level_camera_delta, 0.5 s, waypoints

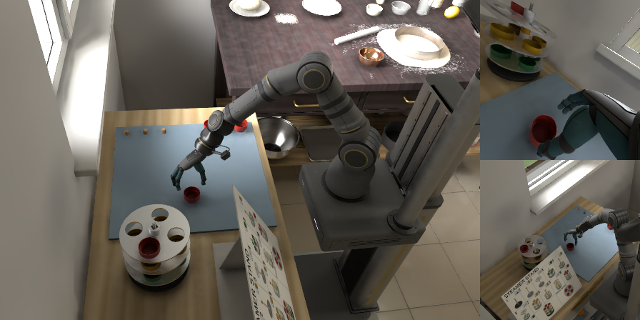R -74 1023 870, 8 97 -24, -96 0 -29, 64, tips 13 0 104, 17 77 105, 3 78 105. Base. Camera 1095, 5 72 69, 100 -8 0

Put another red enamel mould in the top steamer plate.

R504529492500500500501t500500500i500500500m500500500 B500500500
